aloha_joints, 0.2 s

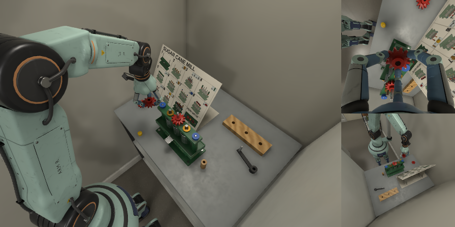R joints -29 14 108 -2 52 34, 396 218 1075, 1 3 -100, 100 -8 1, 45, tips 0 -31 145, 27 15 145, -27 15 145. Torso joints 311. Base. Camera 193 -245 1659, 32 48 -82, 77 -63 -7
[-0.497, 0.249, 1.882, -0.029, 0.911, 0.591, 0.32, 0.000, -0.031, 0.145, 0.027, 0.015, 0.145, -0.027, 0.015, 0.145, 0.311, 0.000, 0.000, 0.000]

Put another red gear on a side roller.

[-0.396, 0.214, 1.839, -0.014, 0.996, 0.209, 0.21, 0.000, -0.020, 0.142, 0.012, 0.006, 0.139, -0.013, 0.006, 0.139, 0.311, 0.000, 0.000, 0.000]
